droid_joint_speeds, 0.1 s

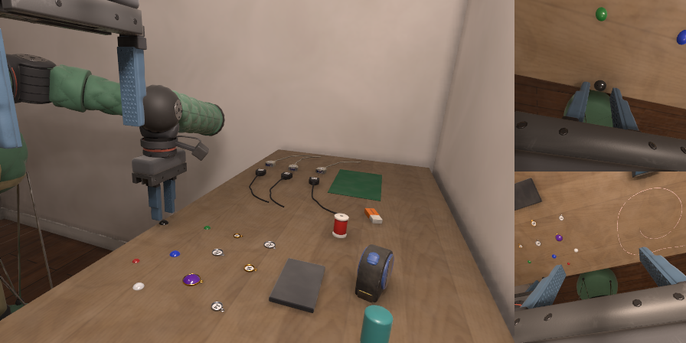R joints 87 38 -62 88 86 -116 48, 855 -236 262, 0 0 -100, 0 -100 0, 110. L joints 75 35 -75 112 80 -100 75, 695 60 30, 0 0 -100, 0 -100 0, 31. Torso joints 521. Camera 1090 -427 301, -35 89 -29, 93 37 4

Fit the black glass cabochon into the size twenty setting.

[0.00, 0.00, 0.00, 0.00, 0.00, 0.00, 0.00, 0.00, -0.05, 0.01, -0.03, -0.02, -0.06, 0.04, -0.03, 0.72, -0.001]
